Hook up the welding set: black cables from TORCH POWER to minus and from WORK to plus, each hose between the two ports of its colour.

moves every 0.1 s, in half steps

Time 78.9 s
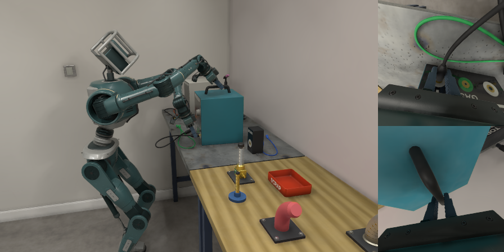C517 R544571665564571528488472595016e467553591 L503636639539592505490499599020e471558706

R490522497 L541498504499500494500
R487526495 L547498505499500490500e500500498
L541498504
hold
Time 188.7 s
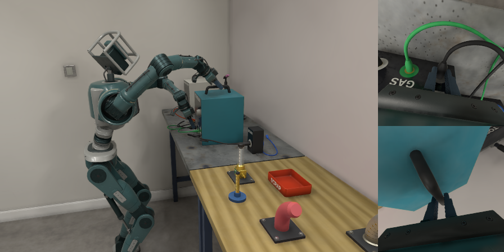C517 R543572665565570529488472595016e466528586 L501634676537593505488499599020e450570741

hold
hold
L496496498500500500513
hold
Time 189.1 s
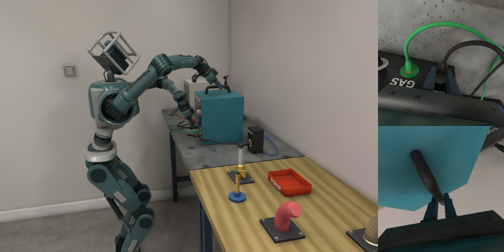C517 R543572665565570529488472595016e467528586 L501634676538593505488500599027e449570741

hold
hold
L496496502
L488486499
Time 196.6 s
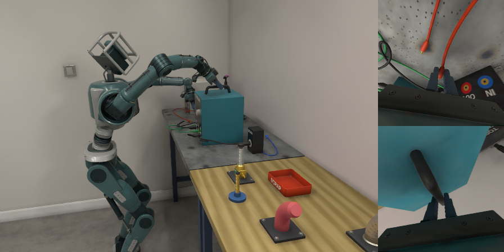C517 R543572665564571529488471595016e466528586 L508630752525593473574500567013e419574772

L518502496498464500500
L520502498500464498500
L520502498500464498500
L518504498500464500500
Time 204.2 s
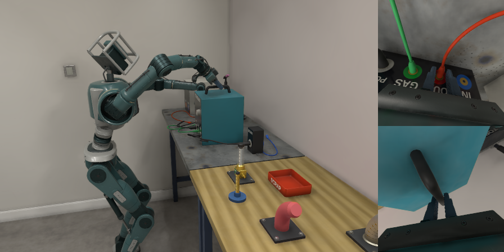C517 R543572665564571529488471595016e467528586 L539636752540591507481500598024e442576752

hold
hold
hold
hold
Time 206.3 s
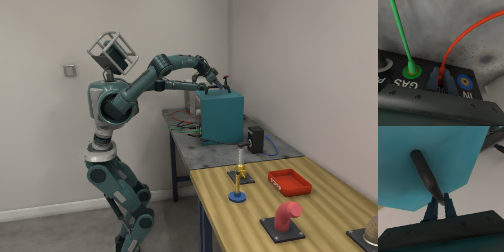C517 R543572665564571529488471595016e467528586 L540637753539592508481500598013e444577750

L500504500500500496500
L500504500
L500504500500500500500
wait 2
R506504501500500500517 L498504500500500500513
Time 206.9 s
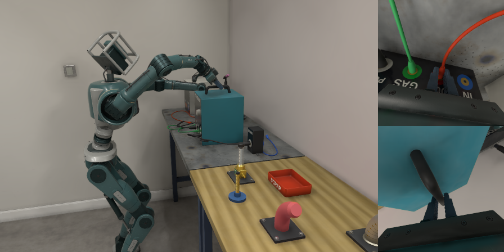C517 R543572665564571529488471595016e467528586 L540637753540591508481500598013e443577751

hold
hold
hold
hold
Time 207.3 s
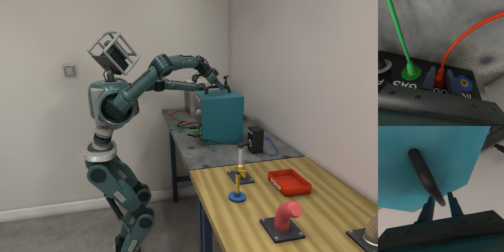C517 R544572665564571530488471595033e467528587 L540637753540591508481500598026e443577752

hold
R500494500 L496494498
R498482500 L488484497
R500464498498502500500 L473468495e479470526
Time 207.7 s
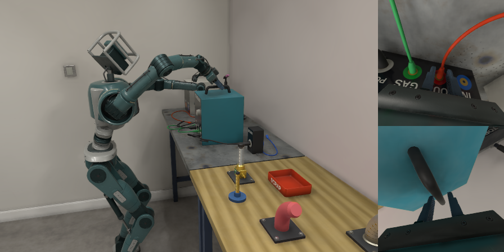C517 R544571665564571530488471595033e467528587 L539636753540591508481500598026e441576753

R502446496 L457452488
R505444487494506501500e489484513 L443450474500506500500
R508456475490514501500 L437462450500516500500
R513474465484520502500 L435478430498524500500
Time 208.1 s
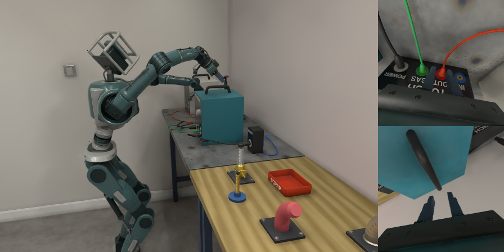C517 R545560662565572523493476597033e465525590 L528626747542591506486500599026e432568763

R518484456480524502500 L433492416498528500500
R520488454480528502500 L431498408500532498500
R516492454480528504500 L430500404500534498500
R512498461482526504500e507512531 L434500404500532498500
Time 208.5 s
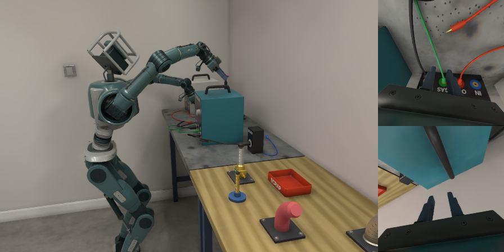C517 R549557653565576499513490599033e464524597 L513624728543590496509500600026e424567768

R513500467484522504500e509514529 L436500404500532498500e489492507
R510502475488516503500e506510523 L438500402500534498500e494490503
R504500483492510503500e505508514 L438500402498534498500e502494498
R503500492496506500500e505508508 L440498399498534498500
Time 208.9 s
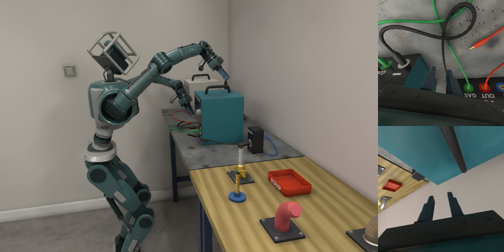C517 R551557647563576484525500597033e466527601 L499624707543589485533500594026e422565769

L444498399498532498500
R500500500 L449498395500532498500
L459498392498534498500
L469498389498532498500e552492457
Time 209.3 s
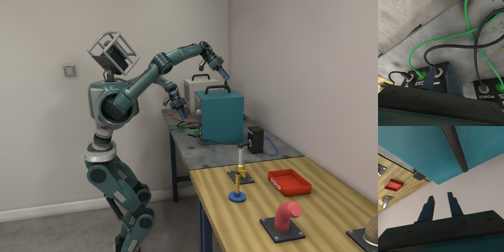C517 R551557647563576483526500597033e466527602 L488623684540588474555500584026e429564764

L475500388498532498500e557490446
L481498393498530496500e555492442
L486498405498526498500
L488498421498522498500
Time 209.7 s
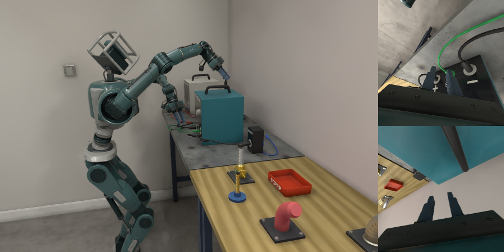C517 R551557647563576483526500597033e466527601 L483622661535587465572500570026e441563752

L490500437498518498500
L493498454498512498500
L495498470500508500500
L498500484500504500500
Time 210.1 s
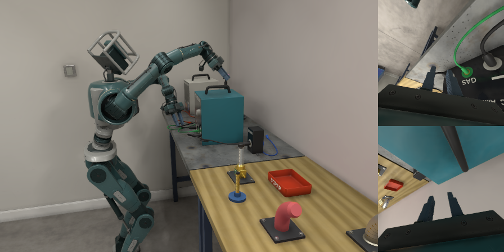C517 R551557647563576483526500597033e466527601 L481622650531586461578500562026e446563745

hold
L500500500
hold
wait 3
L498498500
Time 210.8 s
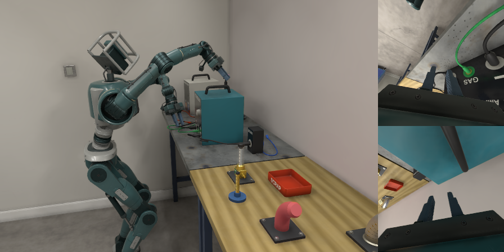C517 R551557647563576483526500597033e466527601 L481622650531586460579500562026e446563745

hold
hold
hold
B501501503
B504503511
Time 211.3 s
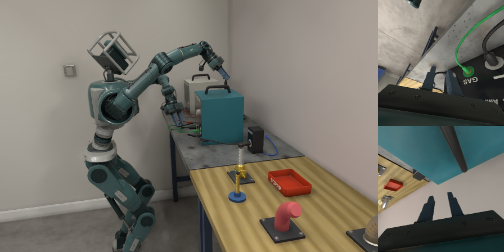C517 R551557648563576484525500597033e466527602 L481622651532586461578500562026e446563745

B509506522
B514509534
B518512545
B521514555
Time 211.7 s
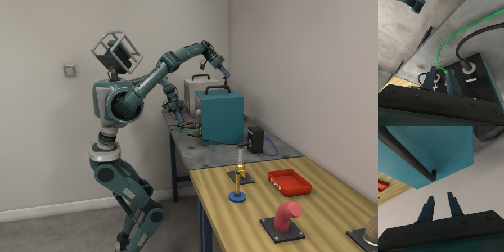C517 R555557673564576491514500599033e474527615 L485622667536586464571500571026e440563756

B524517563
B527519570
B529520574
B530521577
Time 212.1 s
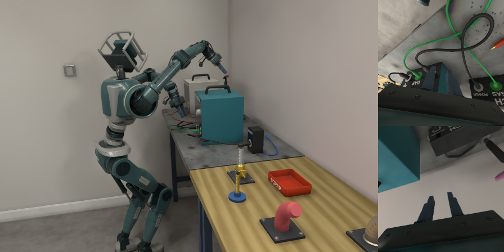C517 R555557720565576504493500600033e488527645 L487622700543586473554500584026e426563776

B530521578
B530521578
B528521574
B527520569
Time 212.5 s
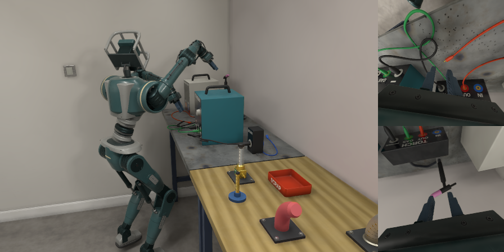C517 R543557770562576519470500596033e495527682 L482622735548586483534500594026e404563795

B524517563
B521514556
B518512546
B514509535
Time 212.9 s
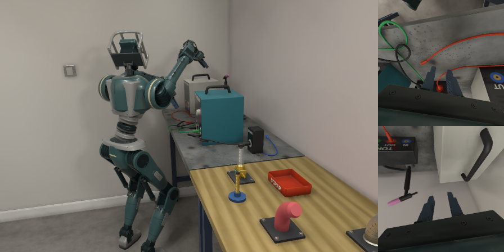C517 R528557802558576529456500590033e494527709 L473622758550586491518500598026e386563805

B510506524
B505503513
hold
hold
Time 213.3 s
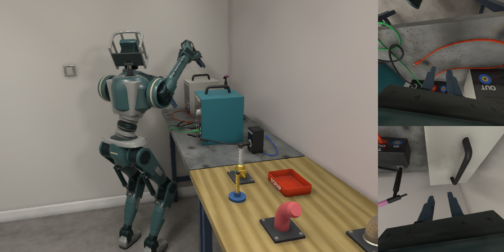C517 R524557808557576531453500588033e494527717 L471622762550586493515500599026e381563808

hold
hold
L500500500
L505500493500506500500
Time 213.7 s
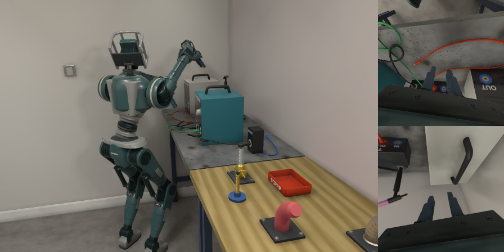C517 R524557808557576531453500588033e494527717 L471622762550586492515500599026e381563807

L513502487500512500500
L522506476500520502500
L531508467500530502500
L536506460500536502500
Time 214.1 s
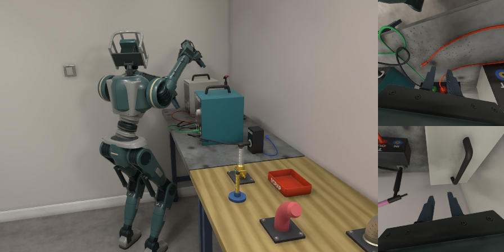C517 R524557808557576531453500588033e494527717 L477623756547587484533500594026e386565806

L538506458500536502500
L536508458500536502500e548514481
L536508460500536500500e548516479
L536508460500536500500e548518477
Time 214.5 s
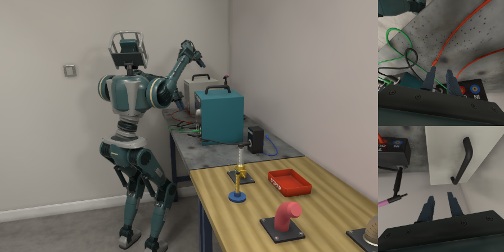C517 R524557808557576531453500588033e494527717 L485625747540587472557500582026e397569802

L536508460500536502500
L536510460502536502500
L534512462502534500500
L527524469500524500500
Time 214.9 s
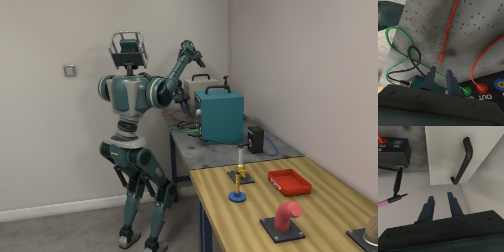C517 R524557808557576531453500588033e494527717 L492627739531588464576500565026e408574796

L518534478500514500500
L511530489502506500500
L506520495
L502512498500500500500
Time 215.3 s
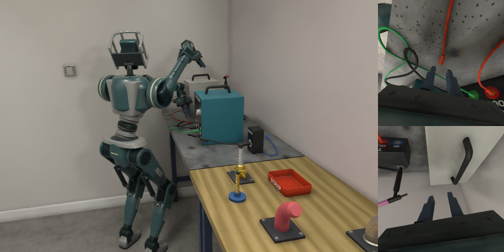C517 R524557808557576531453500588033e494527717 L494633736529588463579500562026e412578793

hold
hold
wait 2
L500506500502500502500
L500516498e508494495
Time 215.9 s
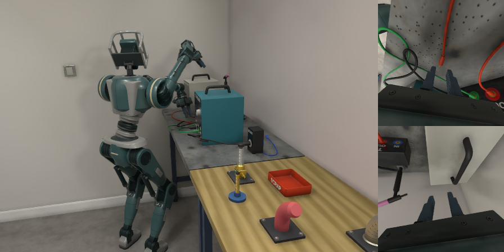C517 R524557808557576531453500588033e494527717 L494634736528589464579500562026e412578793

L502530496504500504500e513502489
L504540496504500504500e511512489
L504540496
L504534496
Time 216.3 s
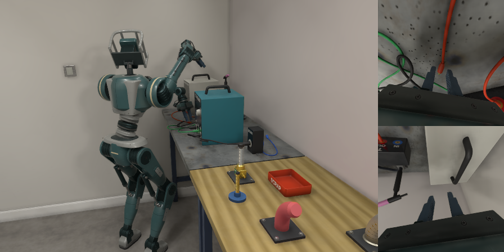C517 R524557808557576531453500588033e494526717 L495642735526590465579500561026e414580790

L504526496
L504516498502500500500
hold
hold
